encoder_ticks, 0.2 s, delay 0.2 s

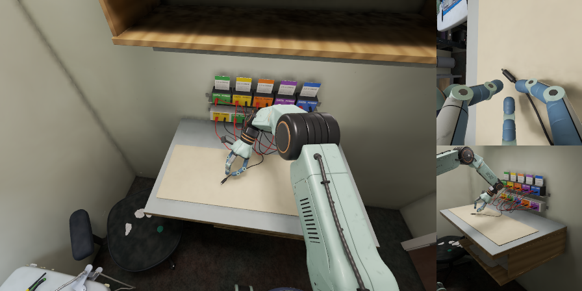R joints -12 61 66 -152 -79 -146, 475 230 873, -54 36 -76, 63 -43 -65, 22, tips 0 -19 147, 16 9 146, -17 9 147. Torso joints 306. Base. Head 8 50. Camera 46 221 1555, 64 9 -77, 14 -99 0
1907,2744,2795,314,1145,386,22,0,-19,147,16,9,146,-17,9,147,306,0,0,2048,2140,2616

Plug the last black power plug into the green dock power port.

1911,2795,2782,383,1096,363,22,0,-19,147,16,10,147,-17,9,147,306,0,0,2048,2140,2616
